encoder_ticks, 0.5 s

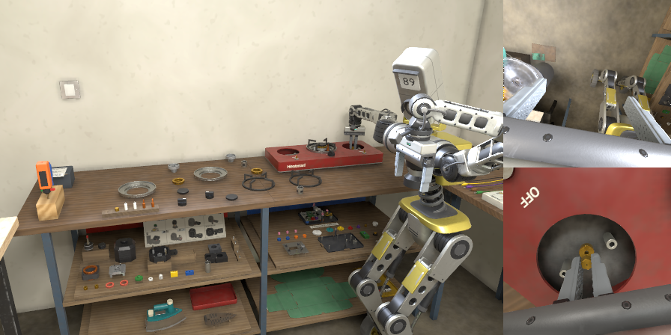R joints 98 127 -95 44 -95 87 -151, -101 -760 64, -1 0 -100, 93 -37 -1, 13. L joints 0 124 25 106 131 -101 28, 321 346 344, 0 0 -100, 0 -100 0, 110. Torso joints 377. Base. Camera 1034 1287 789, -24 -90 -35, -97 25 1
3160,3497,969,2545,970,3042,326,13,2054,3458,2337,3256,3533,897,2368,110,377,0,0,2048

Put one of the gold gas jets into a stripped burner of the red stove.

3186,3497,939,2536,972,3025,319,0,2054,3458,2337,3256,3533,897,2368,110,377,0,0,2048
